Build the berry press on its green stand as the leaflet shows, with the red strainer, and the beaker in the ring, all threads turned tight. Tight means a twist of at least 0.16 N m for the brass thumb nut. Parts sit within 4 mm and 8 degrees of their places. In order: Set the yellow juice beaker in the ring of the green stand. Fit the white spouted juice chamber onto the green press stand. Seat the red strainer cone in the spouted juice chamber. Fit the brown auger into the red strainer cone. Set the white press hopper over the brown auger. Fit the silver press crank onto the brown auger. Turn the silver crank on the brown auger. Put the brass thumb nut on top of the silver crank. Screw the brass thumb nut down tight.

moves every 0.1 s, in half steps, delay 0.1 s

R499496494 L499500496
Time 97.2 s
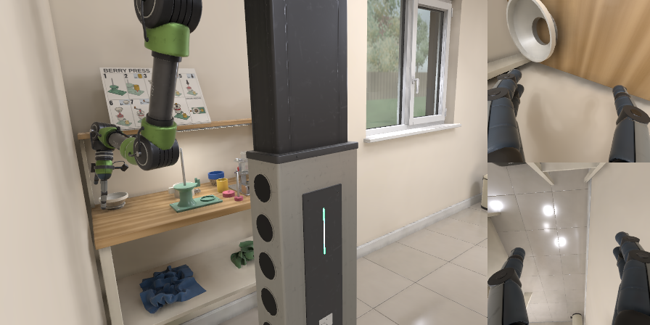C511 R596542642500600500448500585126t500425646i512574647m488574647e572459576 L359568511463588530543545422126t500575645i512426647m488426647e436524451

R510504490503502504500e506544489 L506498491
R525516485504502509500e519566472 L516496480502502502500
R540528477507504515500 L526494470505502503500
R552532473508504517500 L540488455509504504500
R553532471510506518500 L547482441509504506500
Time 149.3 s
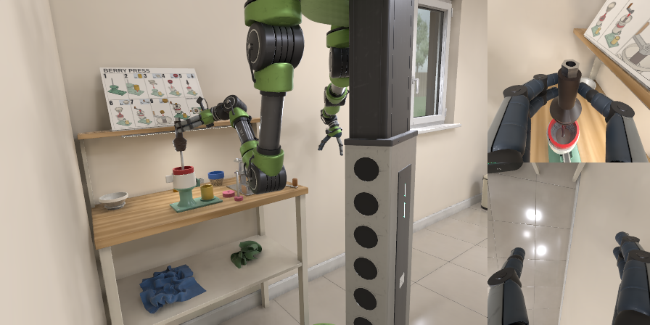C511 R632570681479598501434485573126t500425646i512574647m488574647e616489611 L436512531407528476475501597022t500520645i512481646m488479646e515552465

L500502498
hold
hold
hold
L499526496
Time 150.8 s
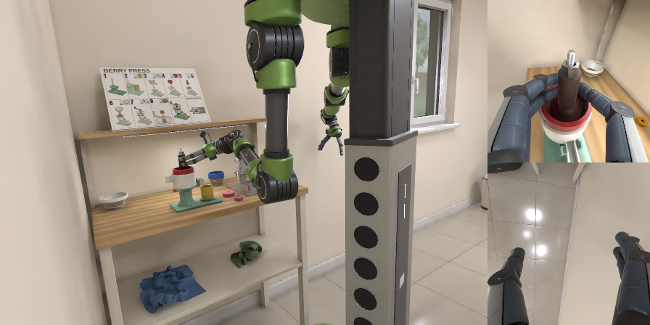C511 R632570681479598501434485573126t500425646i512574647m488574647e616489611 L436546531407528476475501597022t500520645i512481646m488479646e521555449

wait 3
Lt500492498i500508498m500508498
Lt500501500i500501500m500501500
Lt500501500i500499500m500498500
Lt500502500i500497500m500497500
Lt500502500
hold
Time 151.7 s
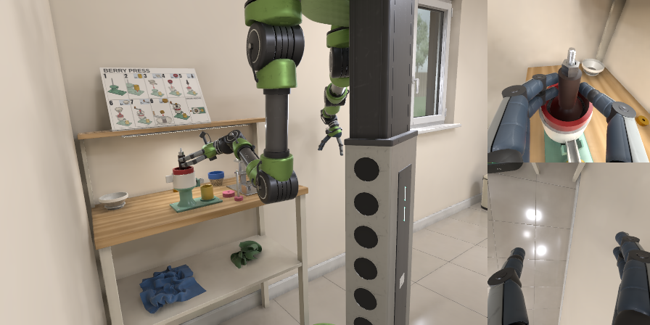C511 R632570681479598501434485573126t500425646i512574647m488574647e616489611 L436546531407529476475502597028t500523645i512478647m488477647e521555449

hold
Li500499500
L512488500t500504500i500495500m500496500
L532472506t500505500
L553452511t500508500i500492500m500493500
L570436514t500514500i500486500m500486500
L549426508503500495500t500521500i500479500m500480500
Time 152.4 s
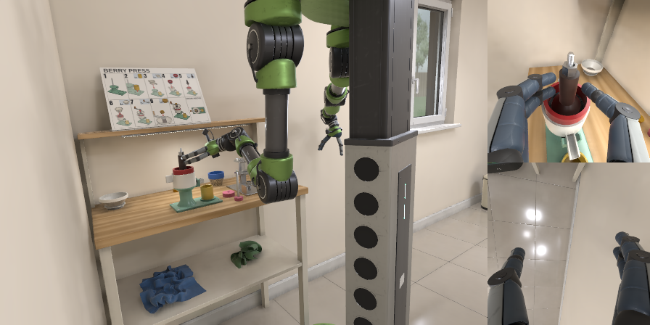C511 R632570681479598501434485573126t500425646i512574647m488574647e616489611 L439543532407528476475502597037t500527645i512474647m488473647e521555450

L498424492503502487500t500525500i500475500m500475500
L445436479504504481500t500526500i500475500m500475500
L406456472503506477500t500527499i500472499m500472499
L389478478503508477500t500518500i500481499m500481499
L382498484503508477500i500488499m500488499
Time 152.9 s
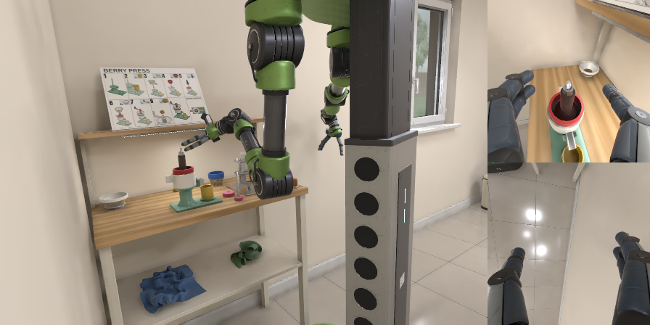C511 R632570681479598501434485573126t500425646i512574647m488574647e616489611 L439529531410538479478502597109t500564646i512438648m488438647e518554457

L382512492503510477500t500504500
L383524496505512476500
L385532497506514478500
L387538497506514478500
L393548496504516479500
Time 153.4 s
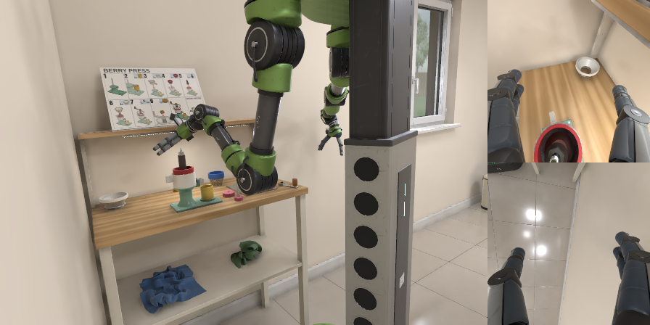C511 R632570681479598501434485573126t500425646i512574647m488574647e616489611 L413532530417554486485503599126t500575645i512426647m488426646e506551464

L400560492504516479500
L411574492505518483500
L423586492505518487500
L433596491504518489500
L438600495504516489500
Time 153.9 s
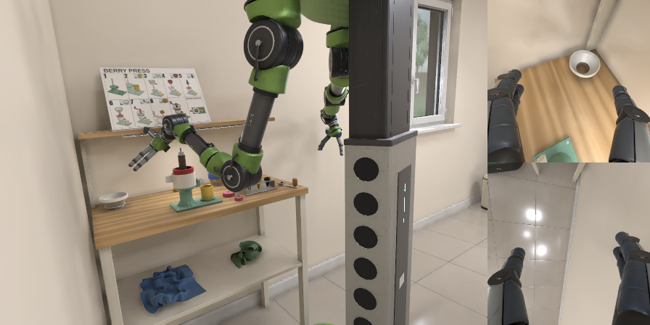C511 R632570681479598501434485573126t500425646i512574647m488574647e616489611 L392546530424565497498501600126t500575645i512426647m488426646e495548465

L434592506503516487500
L422574520503518483500
L412546537499518478500
L404516550497516474500
L411500551497512476500
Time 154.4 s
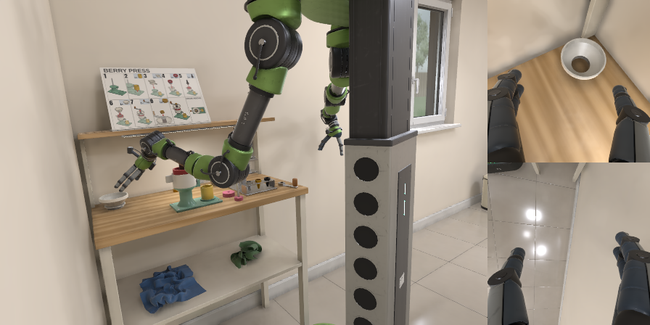C511 R632570681479598501434485573126t500425646i512574647m488574647e616489611 L376565533432573507510500599126t500575645i512426647m488426646e484543467

L425502544498508480500
L450506527498506488500
L476504511499504494500
hold
hold
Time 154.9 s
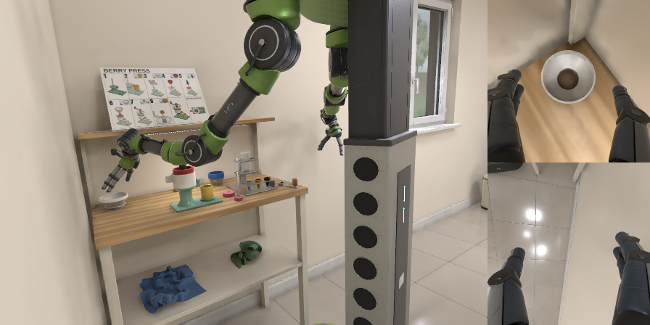C511 R632570681479598501434485573126t500425646i512574647m488574647e616489611 L362566542443582509517500599126t500575645i512426647m488426646e465527476

hold
hold
L490522500
L480542502
L472558502
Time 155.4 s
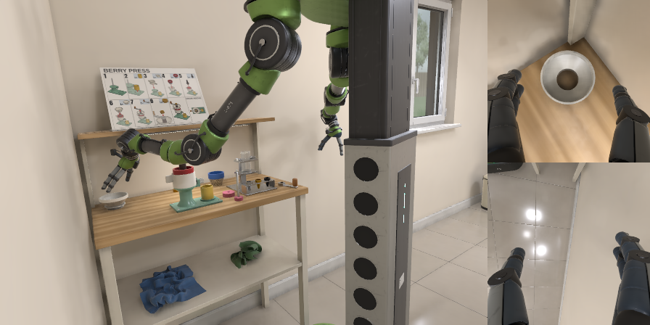C511 R632570681479598501434485573126t500425646i512574647m488574647e616489611 L361567542443582510517500599126t500575645i512426647m488426646e465527476

L472558502t500497500i500504500m500504500
L476556501t500495502i500504502m500504502
L482546500t500497500i500503500m500503500
L489530498t500496501i500503501m500503501
Lt500500499i500500499m500500499
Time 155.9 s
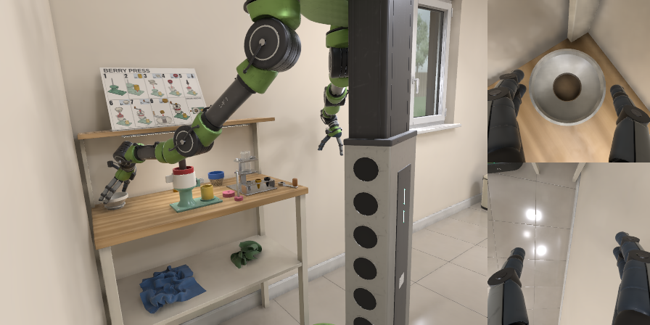C511 R632570681479598501434485573126t500425646i512574647m488574647e616489611 L355579543443582510517500599125t500571647i512429648m488429647e459519479

Lt500497500i500501500m500502500
Lt500499499i500501499m500501499
Lt500497499i500503499m500504499
Lt500497499i500503499
Lt500496500i500504500m500504500
Lt500495500i500505500m500505500
L502498498t500495500i500505500m500505500
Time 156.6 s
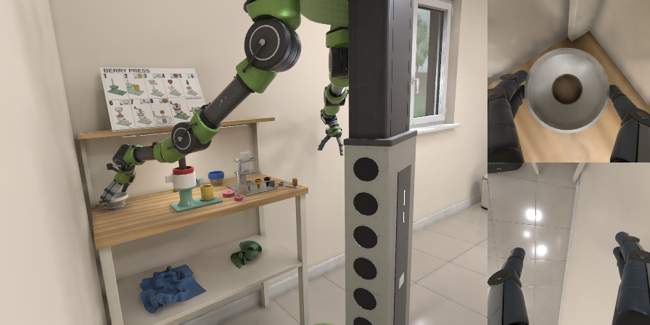C511 R632570681479598501434485573126t500425646i512574647m488574647e616489611 L355581543443582510517500599111t500565645i512436647m488436647e457518479

Lt500499500i500501500m500501500
Lt500490502i500507502m500507502
Lt500480503i500514503m500514503
Lt500473502i500521503m500521503
Lm500521502
Lt500475501i500522502m500522502
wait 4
L503498495
hold
hold
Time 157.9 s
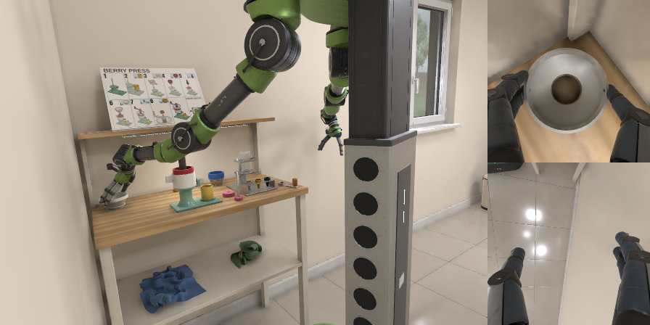C511 R632570681479598501434485573126t500425646i512574647m488574647e616489611 L355581544443582510517500599106t500561646i512437647m488437647e458518479

hold
L509474492
L520450486
L547436470500498500500
L576436452500496500500
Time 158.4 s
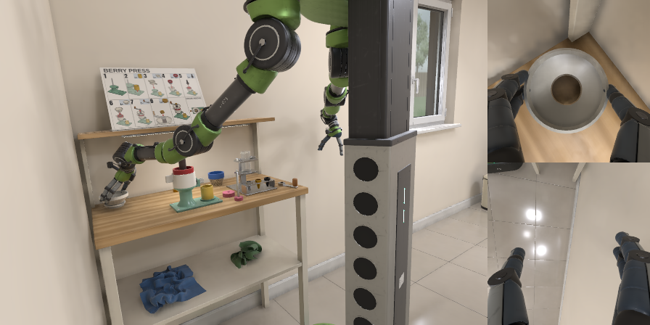C511 R632570681479598501434485573126t500425646i512574647m488574647e616489611 L356578543443582510517500598106t500560646i512437647m488437647e460521478

L596440441500494500500
L602440440500494500500
L600434449500494500500
L597428455500494498500
L595422464500492498500
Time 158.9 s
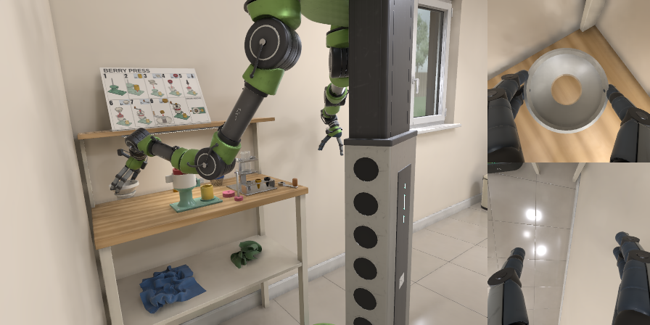C511 R632570681479598501434485573126t500425646i512574647m488574647e616489611 L375564532442581508514500599106t500560646i512437647m488437647e477539469

L592416473500492498500
L590410481498492500500
L589406488498494500500
L586402490500494498500
L583400495500494498500
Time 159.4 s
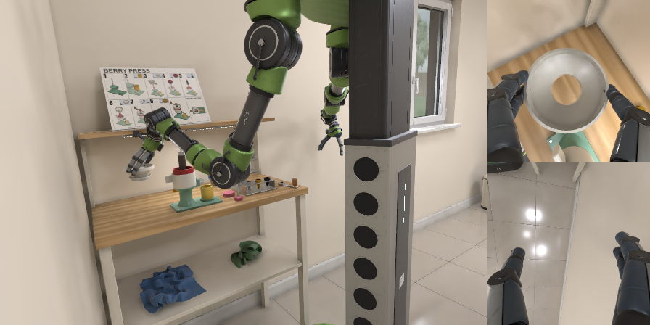C511 R632570681479598501434485573126t500425646i512574647m488574647e616489611 L395546527442581505509500600106t500560646i512437647m488437647e488545466

L579398498500494498500
L580398500500494500500
L584402503500492500500
L593410505
L602430511500492498500
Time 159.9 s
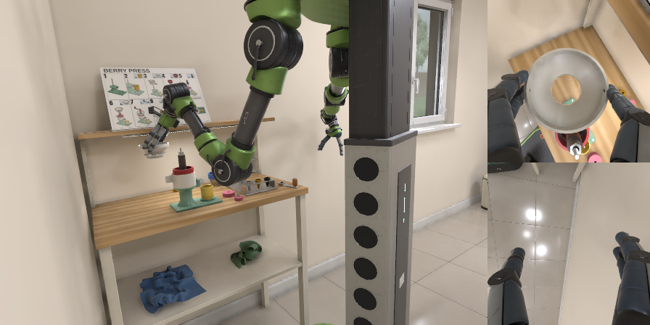C511 R632570681479598501434485573126t500425646i512574647m488574647e616489611 L411527527442581503505500600106t500560646i512437647m488437647e489544471

L608452518500492498500
L596482519
L575502515
L542510508
L519506502500498500500
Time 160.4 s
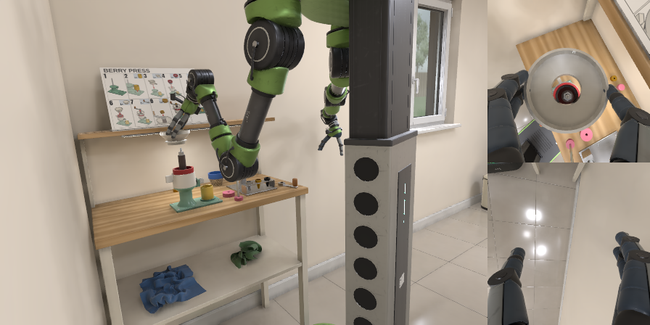C511 R632570681479598501434485573126t500425646i512574647m488574647e616489611 L434516531442582500500500600106t500560646i512437647m488437647e494543477

hold
hold
hold
hold
hold
hold
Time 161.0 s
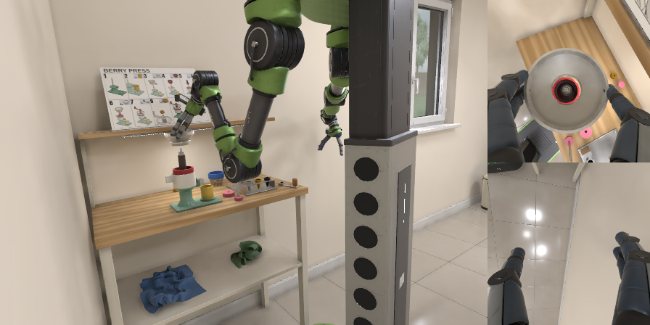C511 R632570681479598501434485573126t500425646i512574647m488574647e616489611 L436517531442582499499500600106t500560646i512437647m488437647e496544477

L497500496
hold
hold
hold
L502514498500500498500
L502530498502500498500
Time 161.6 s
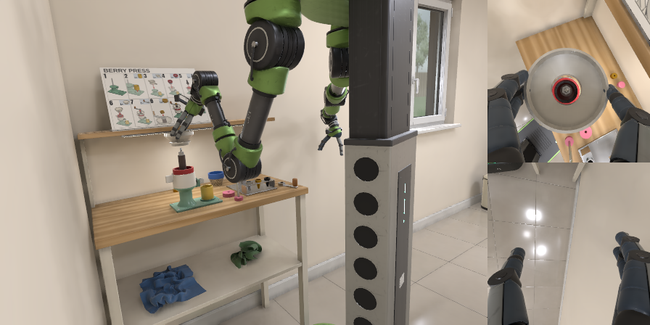C511 R632570681479598501434485573126t500425646i512574647m488574647e616489611 L436517531442582499499500600106t500560646i512437647m488437647e496544477

L499540496501500496500
L499542496
L499550496502500498500
L499560496
L499572496
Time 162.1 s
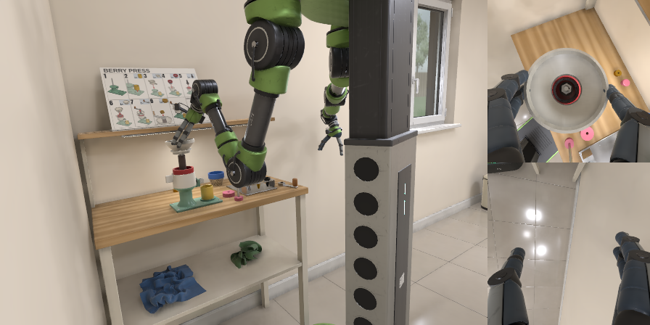C511 R632570681479598501434485573126t500425646i512574647m488574647e616489611 L436527531444583499499500600106t500560646i512437647m488437647e500547472

L499576496
L501564496
L501548496
L502534498
L502528498
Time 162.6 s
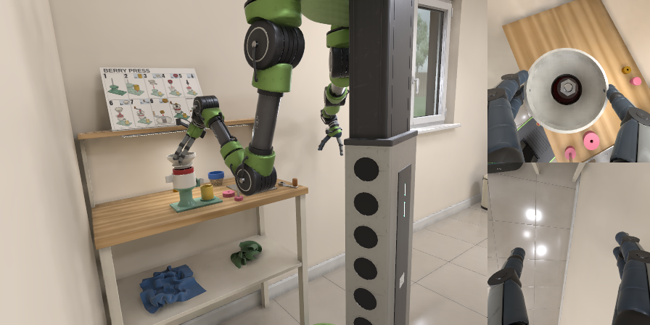C511 R632570681479598501434485573126t500425646i512574647m488574647e616489611 L436540531444583499499500600106t500560646i512437647m488437647e507551464

hold
L499508496
hold
hold
hold
Lt500488502i500511502m500511502
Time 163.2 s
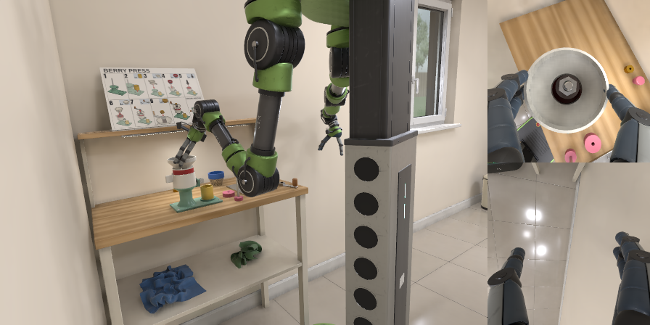C511 R632570681479598501434485573126t500425646i512574647m488574647e616489611 L436543531444583499499500600107t500561646i512437647m488437647e508552461

Lt500499500i500500501m500500501
Lt500501500i500499500m500498500
Lt500502500i500498500m500498500
Lt500503500i500497500m500497500
Lt500503500
Lm500499500
Lt500503500i500501500m500501500
L506484499t500506500i500498500m500497500
L516460499
L530432498t500489500i500508500m500508500
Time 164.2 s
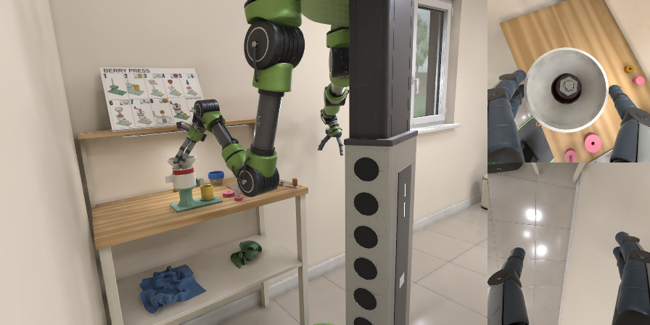C511 R632570681479598501434485573126t500425646i512574647m488574647e616489611 L436542531444583500499500600121t500570645i512431647m488431647e508552462

L542410497i500512500m500512500
L562420505500504502500t500488500i500511500m500511500
L588452519499510504500t500489500i500511500m500511500
L610492530499516504500t500488500i500511500m500511500
L620520536499520506500t500488500i500511500m500511500
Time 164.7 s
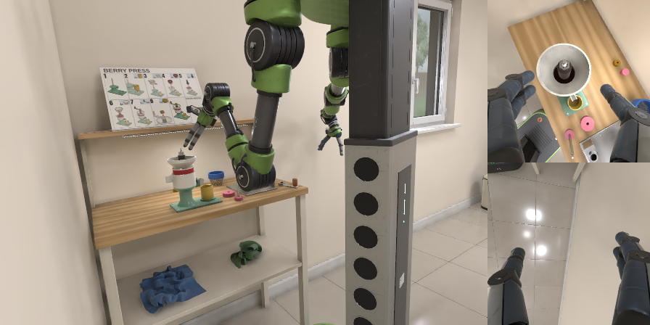C511 R632570681479598501434485573126t500425646i512574647m488574647e616489611 L449528534443582502503500600091t500554646i512446647m488446647e507550469

L622534538499522506500t500488500i500511500m500511500
L622540536499524506500t500488500i500511500m500511500
L622540536501524506500t500488500i500512500m500511500
L621542534501526506500t500489500i500512500m500512500
L623542532501526506500t500495500i500510500m500511500
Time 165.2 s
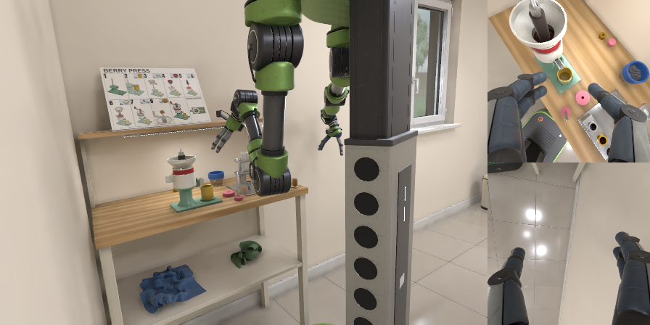C511 R632570681479598501434485573126t500425646i512574647m488574647e616489611 L473534542440579510518501598059t500537646i512461647m488460647e518553461

L623540530501526506500t500496500i500505500m500505500
L624540527503526505500i500501500
L624542527503526505500t500494499i500503499m500503499
L624544525504526507500t500499500i500502500m500502500
L623544523506526507500
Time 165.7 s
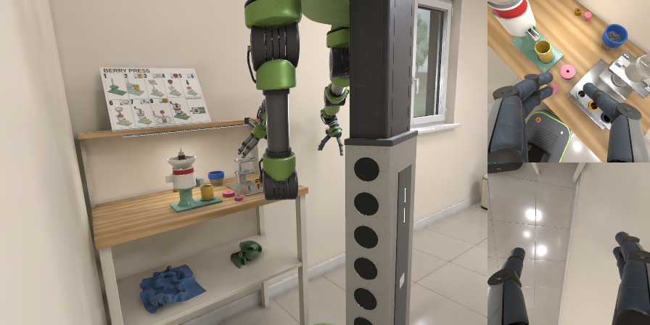C511 R632570681479598501434485573126t500425646i512574647m488574647e616489611 L500543549439576522536501593043t500530646i512469647m488469647e524554453

L623544523505528505500
L623546522505528505500
L623546522505528505500t500501500
L623546520506528507500
L624544517507528505500
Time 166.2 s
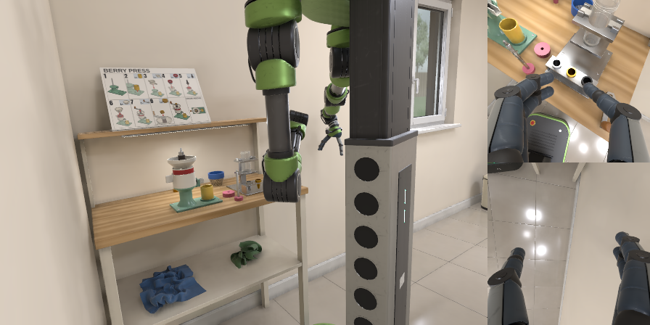C511 R632570681479598501434485573126t500425646i512574647m488574647e616489611 L529554556441571538555501583041t500530646i512471647m488471647e525555448

L624544515507528505500
L623546513507528505500
L621550514507526507500
L601554516507522505500
L570556520507518503500
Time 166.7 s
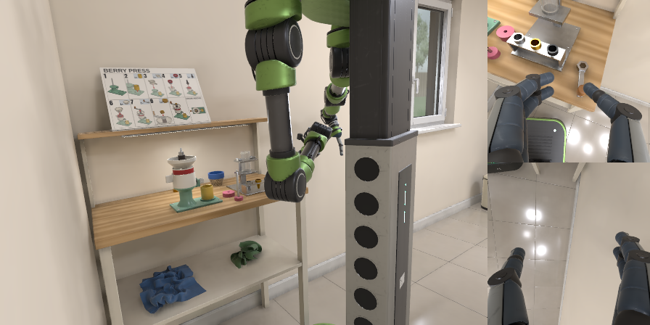C511 R632570681479598501434485573126t500425646i512574647m488574647e616489611 L553563560446567551569501572042t500530646i512471647m488471647e527555450

L536546517504512501500
L512528510
hold
L500502498
hold
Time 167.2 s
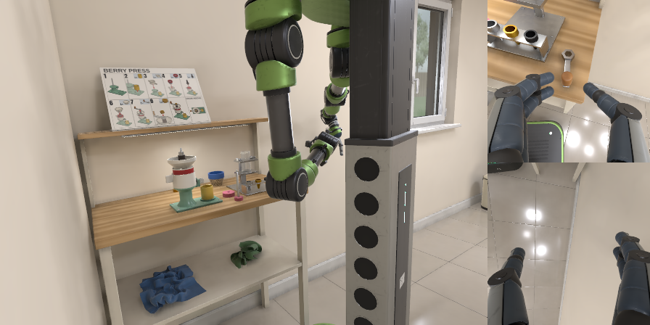C511 R632570681479598501434485573126t500425646i512574647m488574647e616489611 L563572564449564558575500566042t500530646i512471647m488471647e529554451

hold
L491518506
L481536516
L474550522
L474552524t500496500i500504500m500504500
L476550521t500496499i500504499m500504499
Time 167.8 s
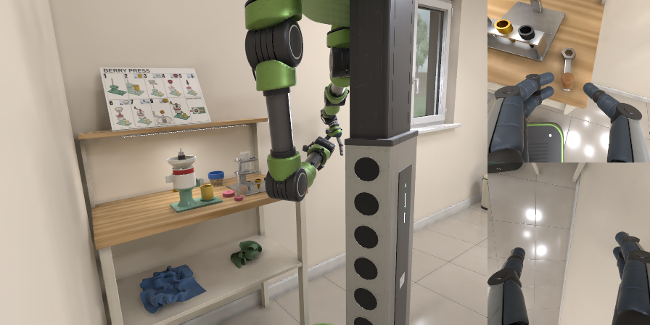C511 R632570681479598501434485573126t500425646i512574647m488574647e616489611 L560578567449564558575500566042t500530646i512471647m488471647e528554451

L481542518t500497500i500503500m500503500
L488528511t500496499i500504499m500504499
L495512505t500500501i500501500m500501500
hold
Lt500497500i500503500m500503500
